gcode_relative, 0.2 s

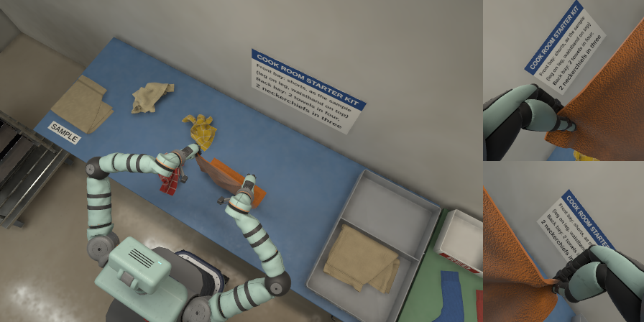R 570 -147 401, 25 0 -97, 96 16 25, 0, tips 12 33 104, 18 40 105, 4 35 101. L 573 105 389, 25 0 -97, -95 19 -25, 0, tips 13 -34 106, 19 -45 106, 3 -41 106. Base. Camera 237 -335 1707, 28 19 -94, 51 -86 -2

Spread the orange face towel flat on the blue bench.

T1 G91 G1 X-13.8 Y0.4 Z-12.4 A-0.3 B0.9 C-0.5 S0.0
T2 G91 G1 X-13.0 Y-0.3 Z-12.6 A-0.5 B1.2 C0.2 S0.0
